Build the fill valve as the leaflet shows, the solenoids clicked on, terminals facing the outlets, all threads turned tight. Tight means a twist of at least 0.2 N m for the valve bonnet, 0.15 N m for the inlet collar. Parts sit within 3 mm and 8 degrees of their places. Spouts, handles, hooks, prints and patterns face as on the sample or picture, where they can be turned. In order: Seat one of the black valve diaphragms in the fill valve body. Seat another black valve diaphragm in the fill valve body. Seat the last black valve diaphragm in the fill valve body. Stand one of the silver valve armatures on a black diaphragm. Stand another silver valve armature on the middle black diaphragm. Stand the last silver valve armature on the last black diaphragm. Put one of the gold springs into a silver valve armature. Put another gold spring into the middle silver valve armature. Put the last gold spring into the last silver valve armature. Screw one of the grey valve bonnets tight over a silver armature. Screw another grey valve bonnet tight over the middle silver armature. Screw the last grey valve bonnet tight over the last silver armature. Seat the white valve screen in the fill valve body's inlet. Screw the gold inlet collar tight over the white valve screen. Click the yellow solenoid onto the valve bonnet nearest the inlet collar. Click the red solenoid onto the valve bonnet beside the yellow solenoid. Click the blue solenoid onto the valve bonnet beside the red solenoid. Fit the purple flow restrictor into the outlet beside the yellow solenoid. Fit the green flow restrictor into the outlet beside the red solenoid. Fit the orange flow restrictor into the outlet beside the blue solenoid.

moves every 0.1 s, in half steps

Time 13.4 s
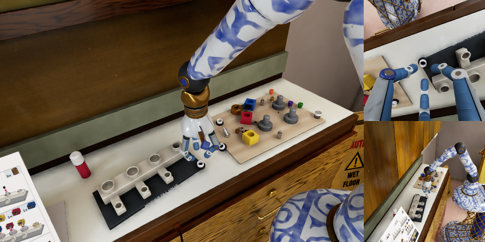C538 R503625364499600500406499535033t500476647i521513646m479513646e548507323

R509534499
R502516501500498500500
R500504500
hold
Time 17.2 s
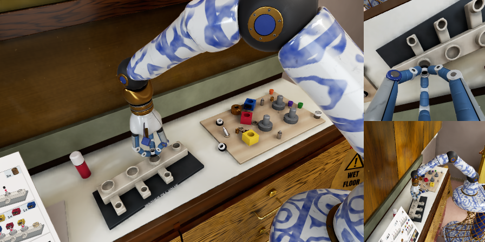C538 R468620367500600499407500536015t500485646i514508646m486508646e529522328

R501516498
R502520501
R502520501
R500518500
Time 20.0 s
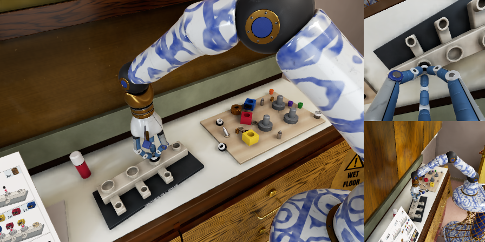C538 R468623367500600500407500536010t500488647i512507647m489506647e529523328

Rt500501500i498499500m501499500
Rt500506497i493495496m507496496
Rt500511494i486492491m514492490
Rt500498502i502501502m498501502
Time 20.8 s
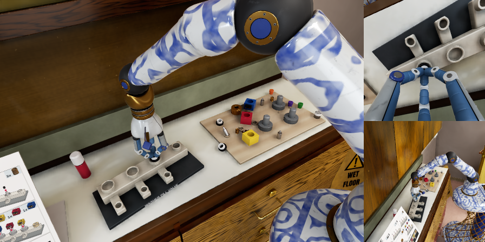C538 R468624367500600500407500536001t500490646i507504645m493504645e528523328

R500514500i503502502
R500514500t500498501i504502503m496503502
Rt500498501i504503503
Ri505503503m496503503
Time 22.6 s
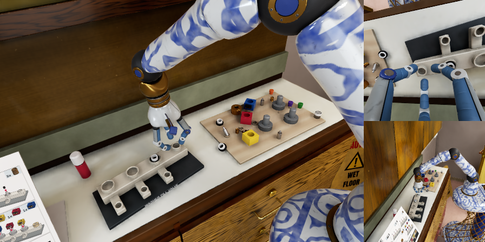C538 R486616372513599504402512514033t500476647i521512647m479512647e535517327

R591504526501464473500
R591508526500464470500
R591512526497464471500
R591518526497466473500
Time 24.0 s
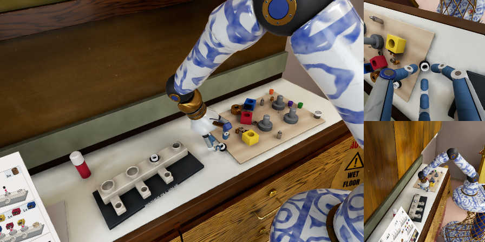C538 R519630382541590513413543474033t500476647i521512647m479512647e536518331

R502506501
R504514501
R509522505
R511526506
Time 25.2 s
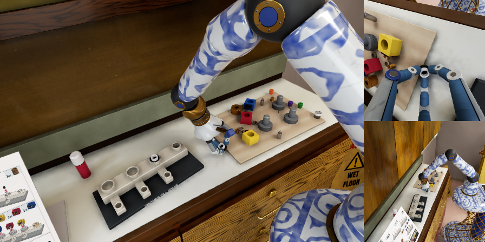C538 R521636383541590513413543474019t500483647i515509647m485509647e534521333

R502498501t500504497i493496496m507496496
R502490501t500508495i488493493m512493493
R500476500t500511495i486492492m514491492
R500454500
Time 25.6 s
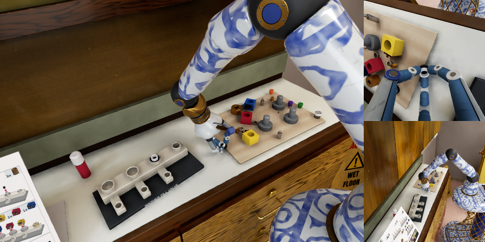C538 R521634383541590513413543475016t500484646i514507646m486508646e535519333

R496436499m513492493
R481436493499500504500
R460448486497500508500t500510495
R437464475495500509500
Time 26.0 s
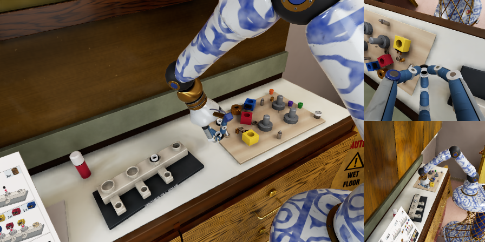C538 R517621381538592512412540474016t500484646i514507646m487508646e540514329

R416478468495500513500
R405490464495498515500
R405496462493498519500
R405500462493500521500
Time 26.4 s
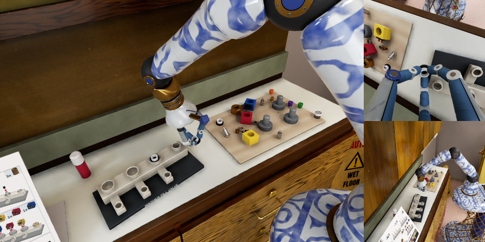C538 R497618373527596509408529472016t500484646i514507646m487508646e537516328

R405500464493500521500
R403500463494500521500
R403500463494500521500
R405500462493498521500
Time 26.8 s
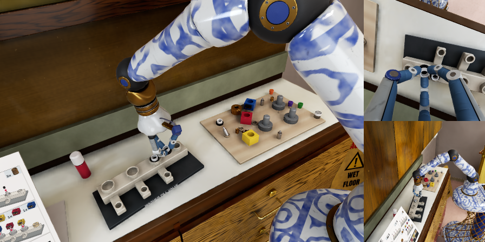C538 R478618366515599505406516471016t500484646i514507646m487508646e531520327

R406502465493498519500
R414504467497500516500
R423508471497500514500
R444510478
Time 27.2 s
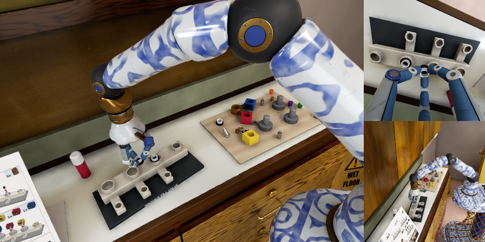C538 R458618358503600501405503470016t500484646i514507646m487508646e525526327

R470510489498500506500
R487506495
hold
Ri486494493
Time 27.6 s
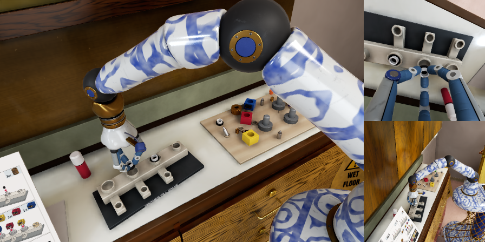C538 R452620356500600500405500470016t500484646i514507646m487508646e523529327

hold
hold
R500508500
R501518498
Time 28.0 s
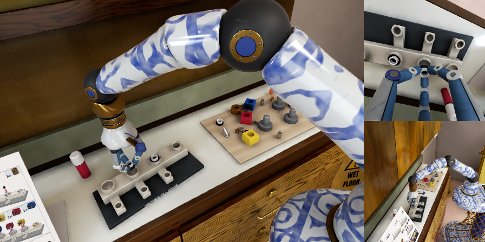C538 R452620356499600500405499470016t500484646i513508646m486508646e522529328

R501522498
R500520500
R500518500i487493493m512491492
R500514500
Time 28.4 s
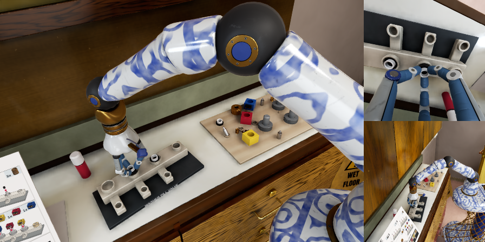C538 R452625355500600500405499470016t500484646i513508646m486508646e521530328

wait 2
Rt500507496i490495495m509494495
Rt500503499i497498499m503498499
Rt500499500i501500500m499500500
Rt500499500i501501500m499501500
R502496501t500498500i501501500m499501500
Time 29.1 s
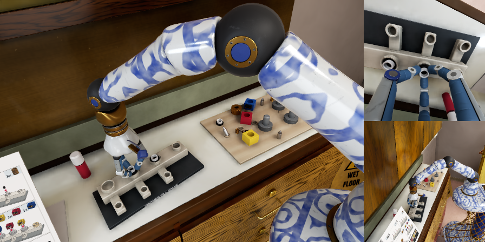C538 R452626355499600500405499470018t500483646i515508646m485508646e521530328

R502488501i501501500m499501500
R502484501
R500484500
R500490500i501501500m499501500
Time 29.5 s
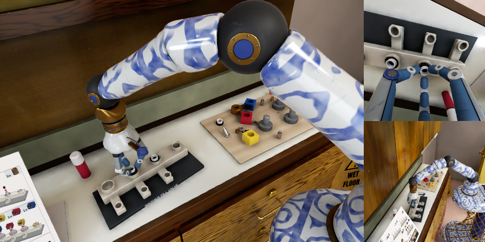C538 R452623356499600500405499470021t500481646i516509646m484509646e522529328

Rt500499500
R500498500i501501500
Rt500502500i498499500m502499500
Rt500504500i496498500m504498500
hold
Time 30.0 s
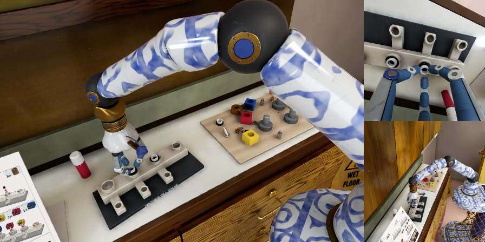C538 R452622356500600500405499470021t500481646i516509646m484509647e522529328

Rt500504500i496498500m504497500
Rt500504500i496497500m504497500
Rt500504500
Rt500507497i491494495m509495495
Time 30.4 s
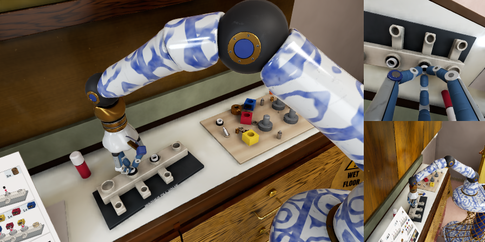C538 R452622356500600500405499470009t500487646i511506647m489506647e522529328

Rt500501500i499499500m501499500
Rt500506497i491495495m509495495
R500504500t500512493i484491489m516491489
R500508500t500500501i499500500m501500500
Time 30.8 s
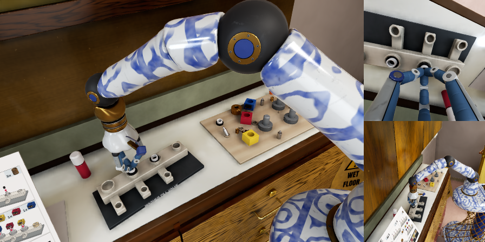C538 R452623356499600500405499470000t500492644i506503644m494503644e522529328

R500510500t500497502i504503502m496503502
R502512501
R500514500m497502502
R500514500i503502502
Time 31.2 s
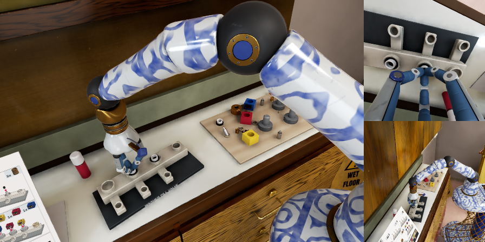C538 R452624356499600500405499470002t500491645i508504645m492504645e522530328

R500510500t500498501m497502502
Rt500497502i503503502m497502502
Ri504503503m496502503
Rt500496503
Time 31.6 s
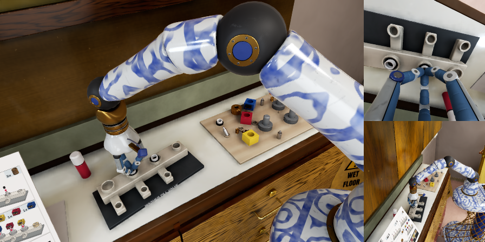C538 R452625356499600500405499470002t500491645i508505645m493505645e522530328

Rm495502503
Rt500495503i505503503
Rt500490503i509505503m490505503
R500506500t500483502i515509502m484508502
R500502500i517510502m483509502
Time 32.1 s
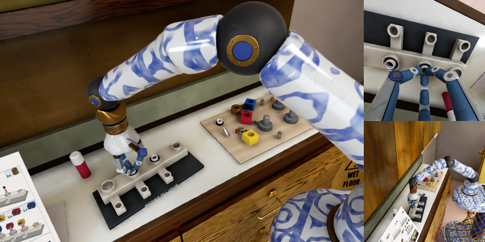C538 R452625356499600500405499470012t500483648i511506646m489506646e522530328

R498494499t500496499i516509502
R500484500t500502499i502501500m499501500
R504478501t500504499i496497499m504498499
R512472508t500498500i497498499m502499499
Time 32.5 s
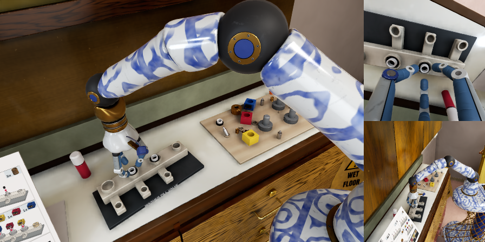C538 R452622356499600500405499470032t500479647i522513648m479512648e522529328

R531466526500502500500t500497500m500500499
R551470542
R566480553500502500500
R575492563501504498500
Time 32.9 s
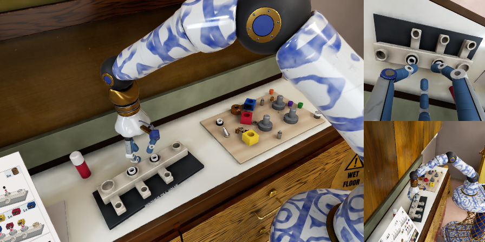C538 R462616364499600500404499471032t500476647i521512647m479512647e530523330

R579500564501504498500
R579504564500504500500
R581504565500504500500
R581504565501504498500
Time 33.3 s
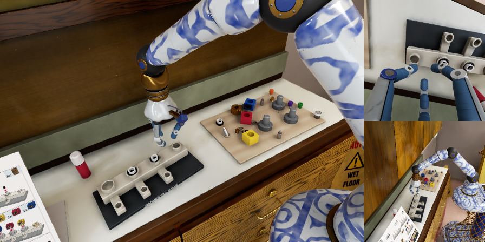C538 R478617376499600500404499474033t500476647i521512647m479512647e539518335

R579506564501506498500
R578504566
R581504565500504500500
R582506563500504500500
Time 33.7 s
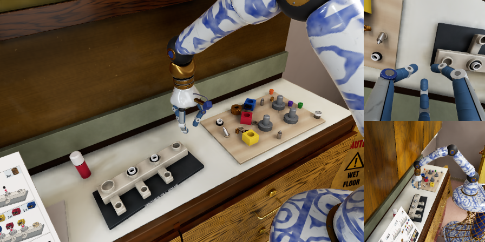C538 R495618391499600500403499477033t500476647i521512647m479512647e547516341

R579506564501504498500e524504523
R579506564501504498500e521506524
R578510562500504500500
R572518560500504500500
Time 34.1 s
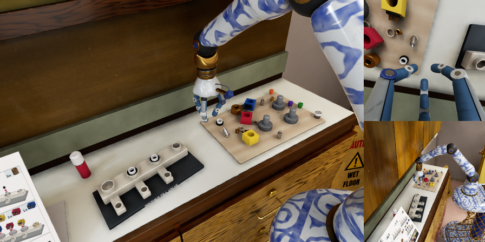C538 R512619405499600500402499480033t500476647i521512647m479512647e553518347

R562528552
R548534538501502498500
R527530520
R510522508
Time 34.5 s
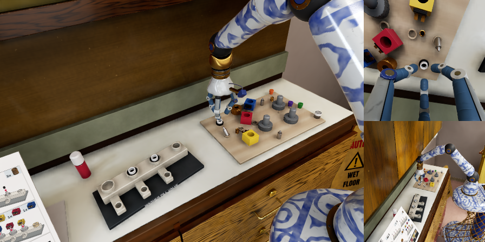C538 R525626415500600499402500482033t500476647i521512647m479512647e556522353

R502510501
hold
R498500499
hold
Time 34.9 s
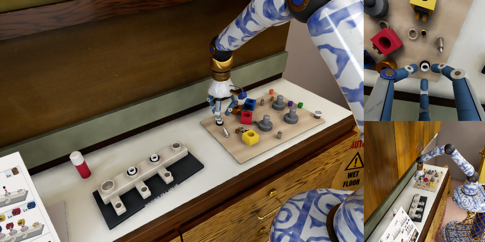C538 R525628415500600500402500482033t500476647i521512647m479512647e555522353

R500502500
R500508500
R498518499
R497526501
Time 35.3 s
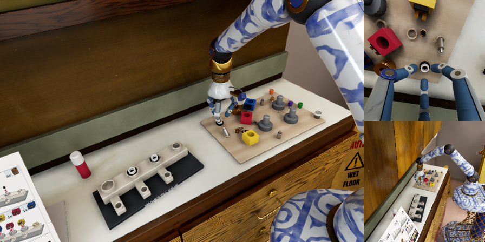C538 R525630415500600500402500482033t500476647i521512647m479512647e555523354

R497528501
R500522500
R500514500t500506500i495497500m504498500
R500506500m505498500
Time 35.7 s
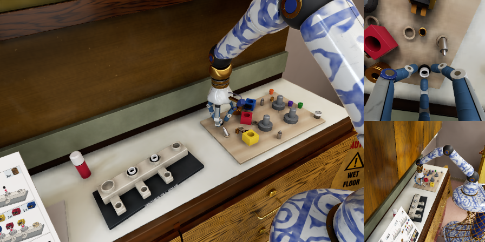C538 R525635415500600500402500482031t500477647i520512647m479512647e554525356

Rt500506500i495497500m505497500
Rt500506500i495497500m505497500
Rt500506500i495497500m505497500
Rt500506500i495497500m505497500
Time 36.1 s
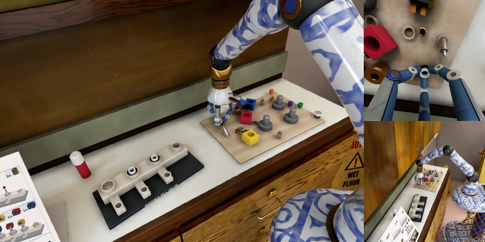C538 R525635415500600500402500482018t500484648i515509648m484509647e554525356

Rt500504498i495497498m504497498
R500496500t500508495i490494494m510494494
R500486500t500512493i485491490m515492491
R500468500
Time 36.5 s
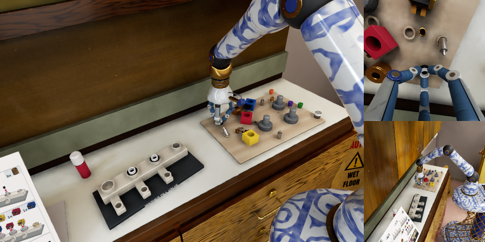C538 R525633415500600500402500482015t500485647i514508647m486508647e554525355

R498448499
R490440492i486492492
R468446476
R447462458
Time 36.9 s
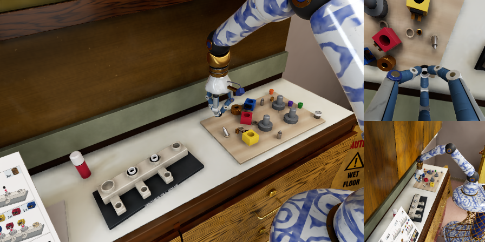C538 R523623414500600500402500482015t500485647i514508647m486508647e555520350

R431478444
R420488438
R417494434
R415498434
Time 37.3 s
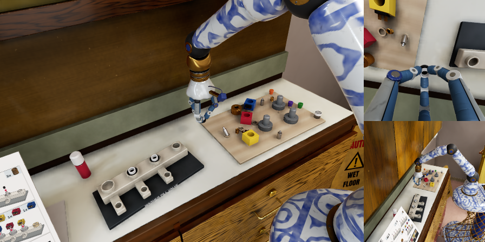C538 R507619402500600500402500482015t500485647i514508647m486508647e549517343

R418500432499502502500
R416500432
R415500434
R417500434
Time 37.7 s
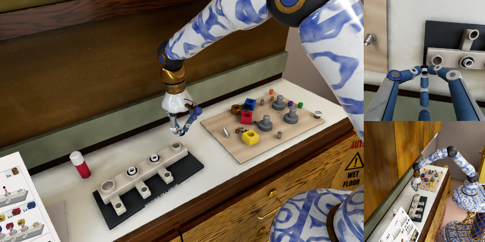C538 R487619385500600500401500483015t500485647i514508647m486508647e541518337

R417500434
R417500434
R417500434
R418500432
